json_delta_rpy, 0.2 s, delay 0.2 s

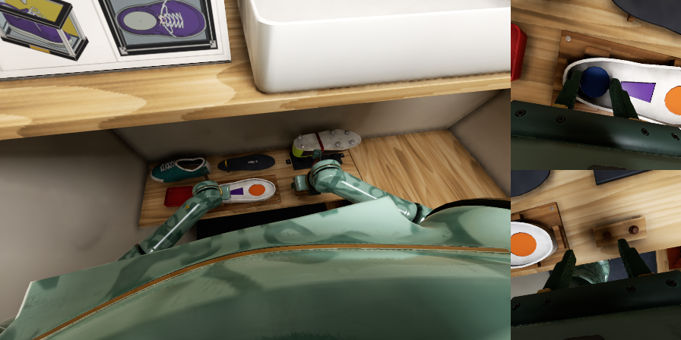R 302 -251 113, 31 -3 -95, -9 -100 0, 64. L 369 76 49, 40 -4 -92, -10 -100 0, 43. Base. Camera 87 -15 717, 46 -11 -88, -23 -97 0

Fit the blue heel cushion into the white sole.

{"left": {"position": {"x": -0.2, "y": 0.1, "z": -1.2}, "grip": 0.31}}
